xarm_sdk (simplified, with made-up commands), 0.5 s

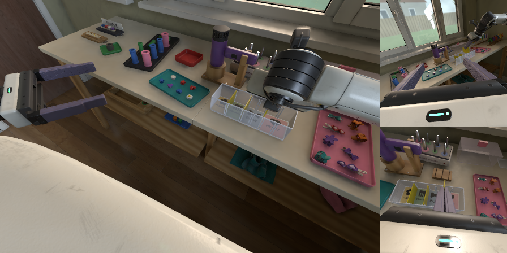R 568 -33 104, 70 -8 -71, -12 -99 -1, 2. L 339 391 179, 81 -59 -7, -59 -80 -6, 128. Base. Head 25 52. Camera 138 32 427, 56 27 -78, 43 -90 0
right.set_servo_cartesian([567.7, -33.2, 103.8, -179.4, -45.0, -7.1])
right.set_gripper_position(13)
left.set_servo_cartesian([339.1, 391.0, 179.2, -138.3, -84.6, -77.9])
left.set_gripper_position(850)
base.move(0.0, 0.0, 0.0)
head.move(25.4, 51.6)

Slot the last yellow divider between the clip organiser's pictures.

right.set_servo_cartesian([567.9, -33.1, 98.1, -179.4, -45.0, -7.1])
right.set_gripper_position(0)
left.set_servo_cartesian([339.1, 391.0, 179.3, -138.3, -84.6, -77.9])
base.move(0.2, 0.0, 0.0)
